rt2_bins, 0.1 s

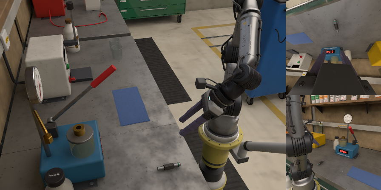R 224 118 209, 57 -21 -79, 33 95 -2, 48. Camera 489 659 781, -19 -77 -61, -97 24 0

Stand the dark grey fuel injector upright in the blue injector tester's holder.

0 129 128 115 128 128 132 103
